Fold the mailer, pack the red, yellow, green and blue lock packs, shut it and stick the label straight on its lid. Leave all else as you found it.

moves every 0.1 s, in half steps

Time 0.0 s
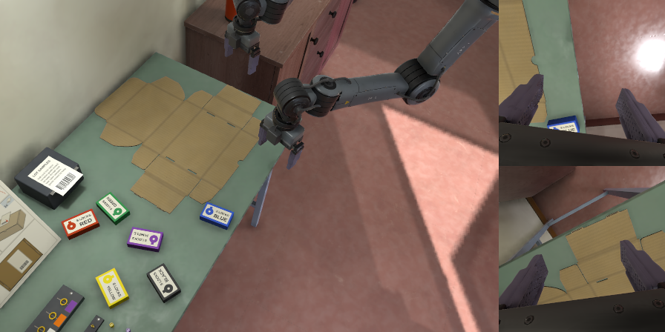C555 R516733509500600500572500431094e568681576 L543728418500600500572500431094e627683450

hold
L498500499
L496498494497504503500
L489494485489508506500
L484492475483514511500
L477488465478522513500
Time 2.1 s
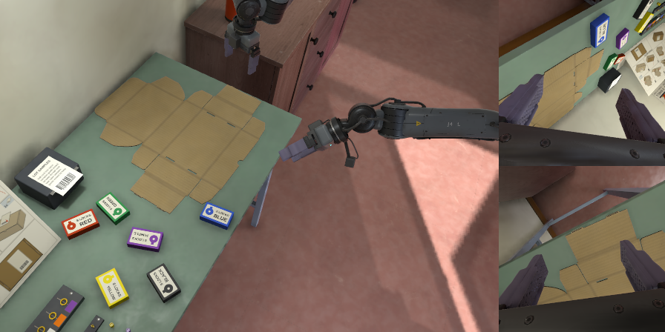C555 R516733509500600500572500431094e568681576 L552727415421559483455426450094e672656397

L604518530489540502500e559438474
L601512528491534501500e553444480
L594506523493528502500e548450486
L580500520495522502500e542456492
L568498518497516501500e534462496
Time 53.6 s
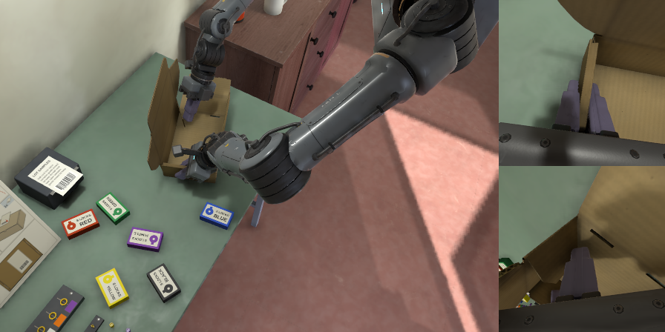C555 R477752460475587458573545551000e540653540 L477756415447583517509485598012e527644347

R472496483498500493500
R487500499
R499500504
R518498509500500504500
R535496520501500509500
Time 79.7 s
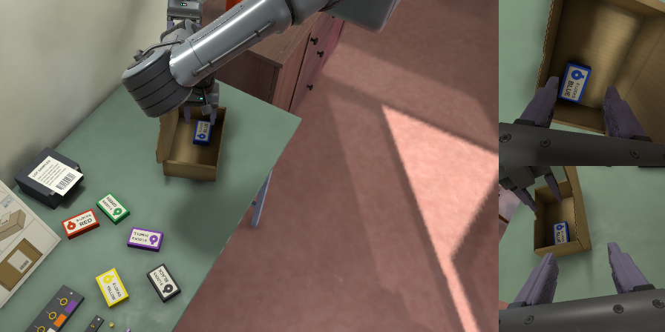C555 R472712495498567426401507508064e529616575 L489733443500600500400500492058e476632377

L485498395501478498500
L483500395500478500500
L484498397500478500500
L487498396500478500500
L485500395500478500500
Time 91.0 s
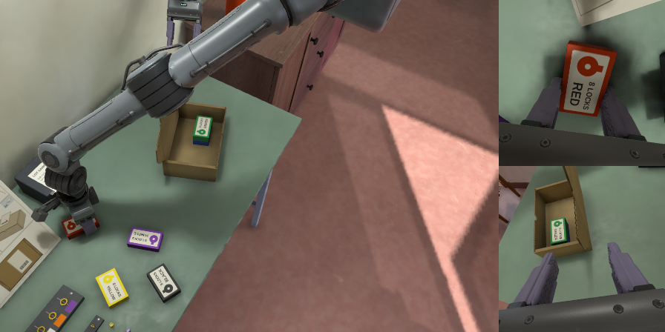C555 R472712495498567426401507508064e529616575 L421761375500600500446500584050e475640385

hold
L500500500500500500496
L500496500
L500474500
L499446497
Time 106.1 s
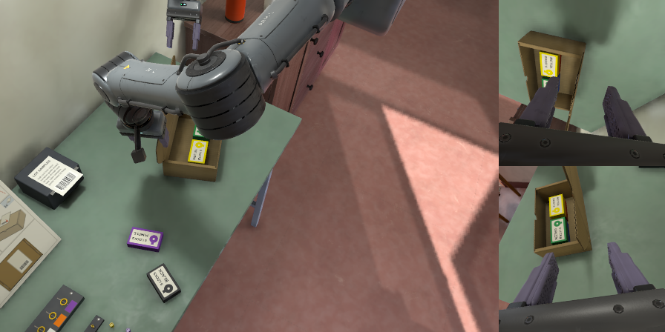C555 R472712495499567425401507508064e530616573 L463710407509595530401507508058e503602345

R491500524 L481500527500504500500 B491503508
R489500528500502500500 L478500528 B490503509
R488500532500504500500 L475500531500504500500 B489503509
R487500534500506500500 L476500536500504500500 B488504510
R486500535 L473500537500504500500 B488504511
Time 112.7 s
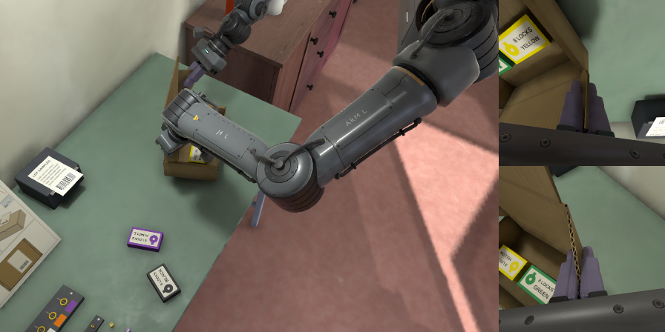C555 R475727474435564459444497583006e559637551 L471733416472594521432497427006e534645343

R505502493497536503500 L507502505502464501500
R502502494497536503500 L504502506502464501500
R502502494499536504500 L504502506503464503500
R503502493498536506500 L506502507503464503500
R507504494496536509500 L509502505503464508500
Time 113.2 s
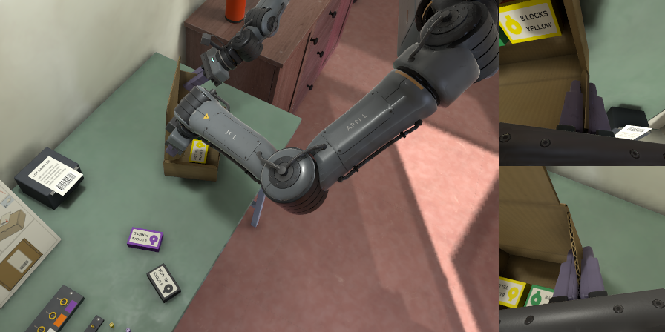C555 R476728472423561482476497597006e561645547 L473733417463592512462497408006e536649345

R508504495497534514500 L509504505505466510500
R509506493497534514500 L509504505506466513500
R507504492496534516500 L507504505508466514500e513514499
R507504494496534516500 L506504507508468514500
R508506495495530518500 L506504507509470516500
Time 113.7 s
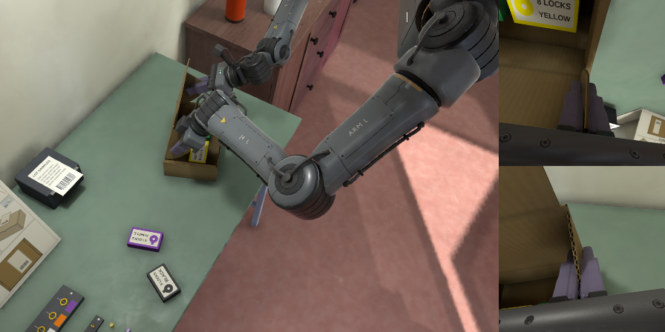C555 R479729471413549507509501600006e561654535 L475734419449586503493500400006e540654345

R512510496499518525500 L509508505508482524500
R518512498502504533500 L513512501505496532500
R518514498505498536500e509534433 L515514499503504536500
R516514498506498534500e535556432 L514514497502504535500
R516514498506498530500e545558440 L511514498502504529500
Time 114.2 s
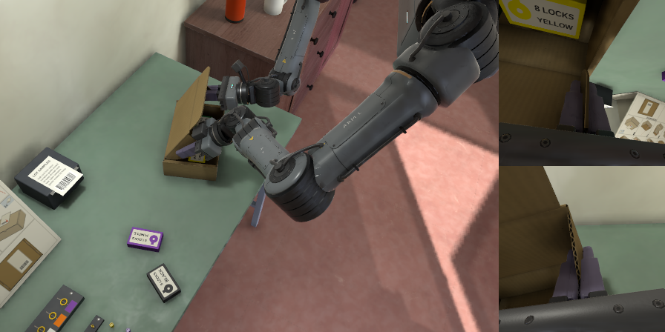C555 R483732470403521510511503599006e562662518 L478737419426567503497502400006e538651343

R511510498506498524500e545548451 L507510498502504522538
R506504500503500514500 L504506500501502513500
hold
hold
hold
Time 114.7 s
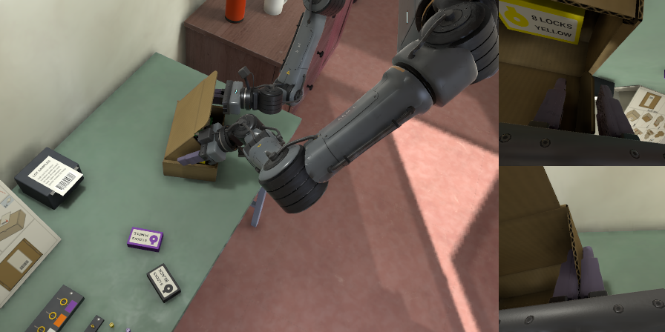C555 R485733470401513510510502599006e568668511 L479738419420560504496502400044e536651347

R497500501
R498500499501500503500
hold
hold
L515490499497510497500
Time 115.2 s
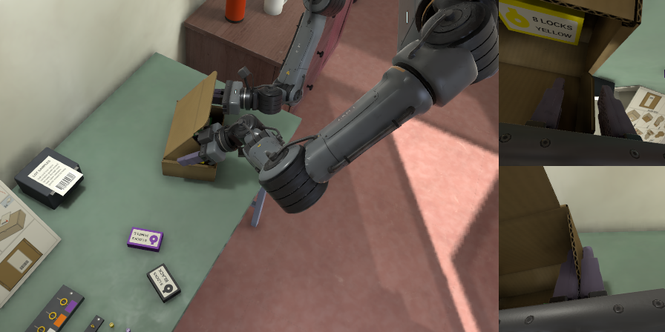C555 R485733470401513510510502599006e569668511 L479738419421561505495502400044e536651347

L534478496494518493500e496470471
R500500500 L547468490490524492500e498458456
L551466483489528489500e507454443
L551466473488530487500e518448432
L543466461488532487500e526442427
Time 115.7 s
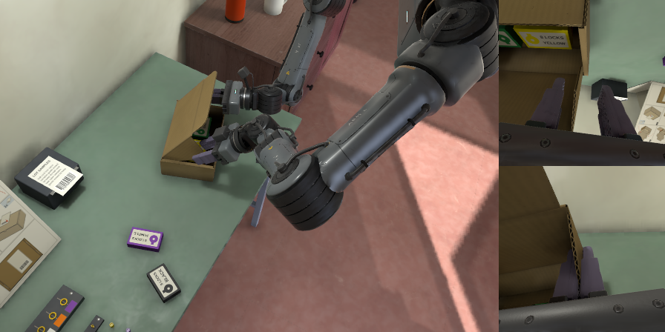C555 R484733470401512510510501599006e569668511 L492729414430569518470494405044e537640334

L535470449488532487500e530436428
L528472440488532487500
L522470442488532487500
L514466452488530487514
L499458470488530487500
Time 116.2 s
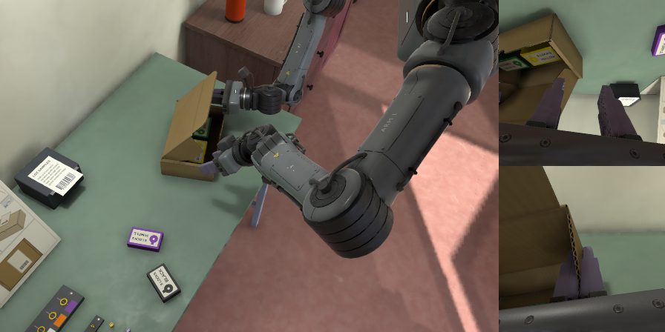C555 R484733470401512510510502599006e569668511 L498721401444579527444489418044e547623316

L486452486488532487500
L473444504488532487500
L462438520488530487500
L457436528487530489500e452464531
L458440535485530488500e441466542
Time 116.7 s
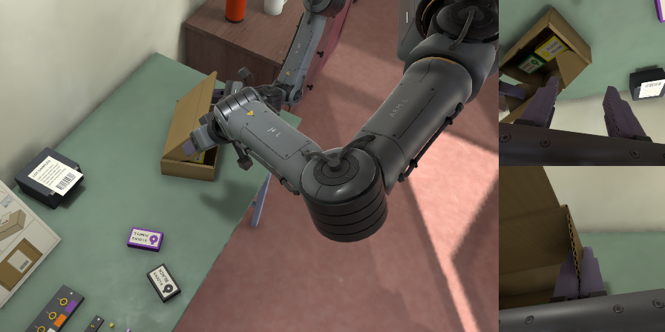C555 R484733470401512510510501599006e569669511 L490704403465588532420489442058e543612317

L463452546486530486500
L471466558488532487500
L482484568488532487500
L489498579488530487500
L494508588487530489500
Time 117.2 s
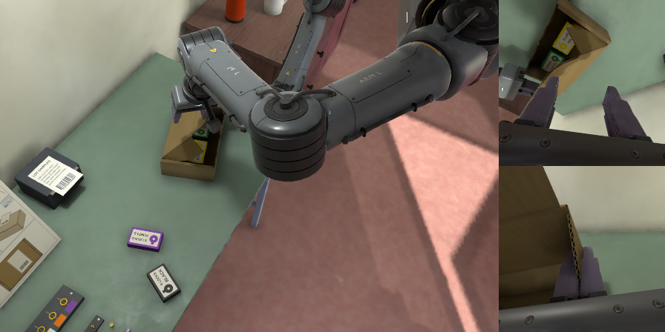C555 R484733470401512510510501599006e569669511 L484698421486595528405495469058e525608335

L498512589487532489500
L500514590487532489500e446494618
L500514590487530489500
L500514590488530487500
L502514584488530487500
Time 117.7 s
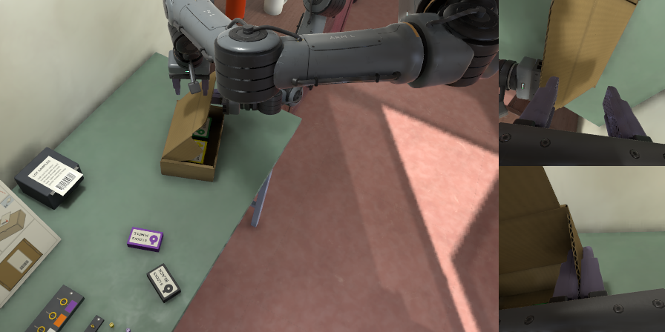C555 R484733470401512510510501599006e569669511 L484702446505598518400505499058e512608368

L500510566490524492500
L502510546493516495500
L514516520
L528522505
L538532495500500500500
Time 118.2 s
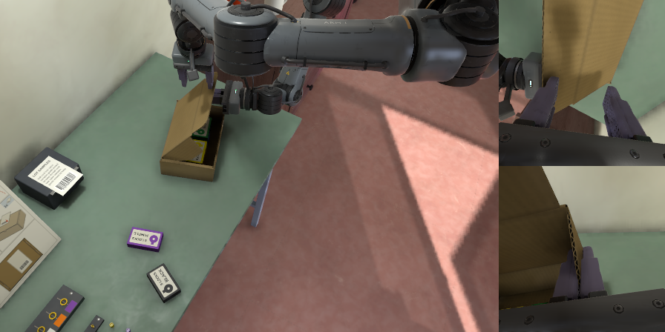C555 R484733470401512510511501599006e569668511 L487706454509599513401508508058e510610384

L540540496
L534552496e504526495
L522560498e504528506
L503560499e505532515
L489558500e505532519
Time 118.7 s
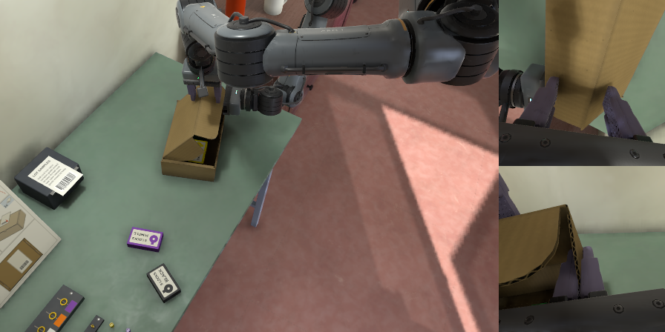C555 R485734470401511510510501599006e570669510 L492720454510599513401509509058e511616384

L483546500
L485532501
L496514499
L510498497
L519484496500500500497
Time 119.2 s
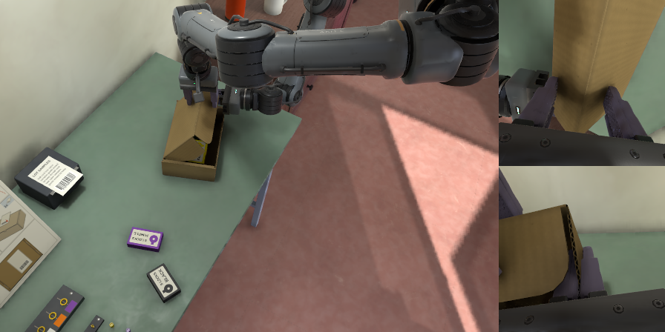C555 R485733470401512509510502599006e569669510 L491723454509599513401508508059e512619386

L522476498500500500508
L518476498
R499500502501502498538 L511482498
R499502502 L507490498
hold
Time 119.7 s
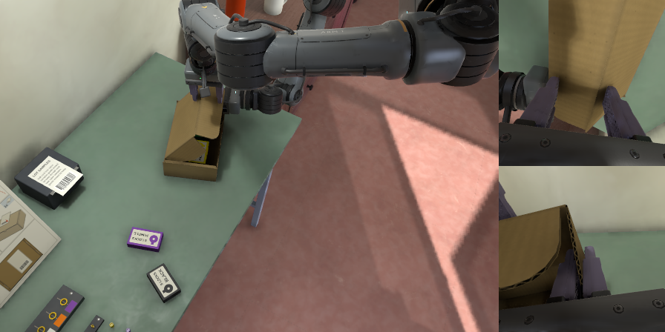C555 R484733470401512510510502599017e569668511 L494718454509599513401508509057e511616383

hold
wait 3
R500500500
hold
hold
R515500499496498494500e501498526
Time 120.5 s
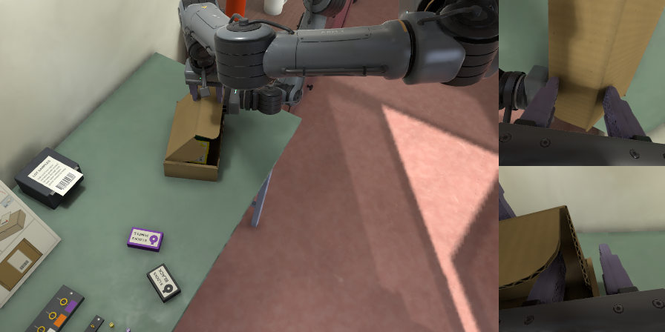C555 R485733470401513510510502599044e569668511 L494718454510599513401508509057e511616383

R533498498491496486500e503494553
R548496497487494478500e508490574
R553494495483492472500e518490586
R551494501481490471500e525486591 L500502500
R546494509480490473460e521476590
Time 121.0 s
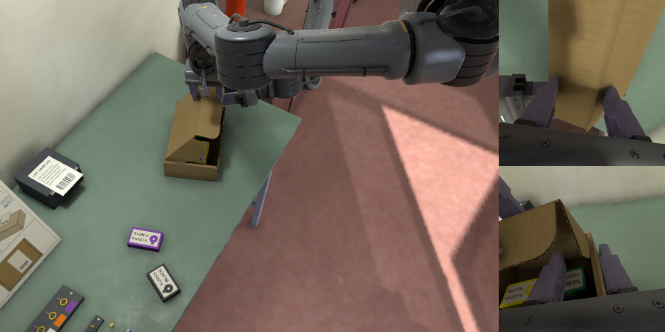C555 R498732470407537500506515599044e572666531 L494718453510599513401508509057e511616383

R534496524481492471460
R522500537481492471460
R512504541481490471500
R502508535481490471460
R486516518481492471500
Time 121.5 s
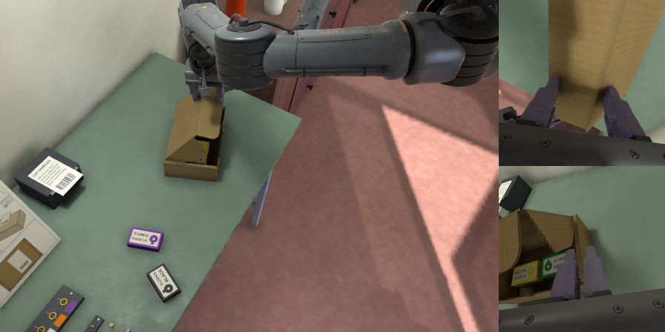C555 R502732479421559484504531595004e578655554 L494718453510599513401509509057e511616383

R475524499482492469500
R467530485482492469500
R465534480483492472500
R474536479489494483500
R485532483
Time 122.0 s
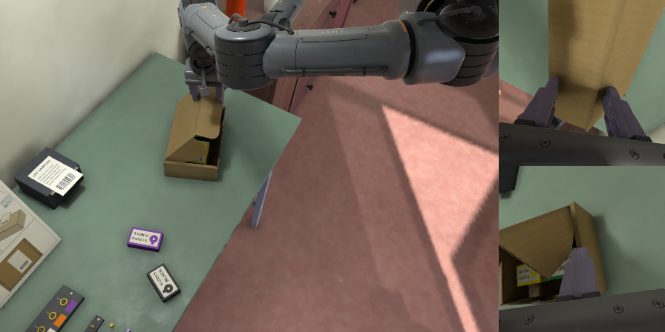C555 R493741475436571471507543590000e574653553 L494718454510599513401508509058e511616383

R495526490
R499518497
R500514500
R502514501
R502516501
